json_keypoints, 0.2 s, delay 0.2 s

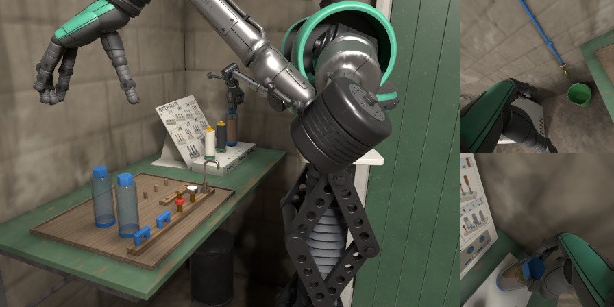R 297 -782 220, 1 0 -100, -18 -98 0, 31, tips 13 23 124, 24 69 125, 6 70 125, -10 40 61, -21 40 55. L 417 426 462, 0 0 -100, -100 0 0, 96, tips 15 12 123, 21 -106 124, 4 -106 125, -13 -107 122, -28 -104 102. Base. Camera 173 944 542, 7 -95 -30, -100 -8 1
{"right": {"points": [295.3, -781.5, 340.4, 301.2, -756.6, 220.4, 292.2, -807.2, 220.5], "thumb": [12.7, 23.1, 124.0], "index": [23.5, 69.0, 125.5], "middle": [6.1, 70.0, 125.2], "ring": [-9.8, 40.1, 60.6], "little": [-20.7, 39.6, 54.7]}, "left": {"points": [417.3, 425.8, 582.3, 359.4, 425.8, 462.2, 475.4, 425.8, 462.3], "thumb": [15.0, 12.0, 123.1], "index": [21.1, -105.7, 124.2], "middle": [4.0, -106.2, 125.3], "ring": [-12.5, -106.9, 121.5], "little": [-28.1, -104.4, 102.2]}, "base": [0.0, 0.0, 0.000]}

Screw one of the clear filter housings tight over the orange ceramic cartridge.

{"right": {"points": [297.7, -781.0, 341.1, 310.5, -758.8, 220.9, 285.5, -805.7, 221.4], "thumb": [13.1, 21.9, 124.0], "index": [23.8, 71.3, 125.5], "middle": [6.2, 71.1, 125.3], "ring": [-9.8, 40.0, 61.8], "little": [-21.0, 39.4, 55.1]}, "left": {"points": [418.1, 425.9, 582.0, 360.1, 425.9, 461.9, 476.1, 425.9, 462.0]}, "base": [0.0, -0.1, 0.000]}
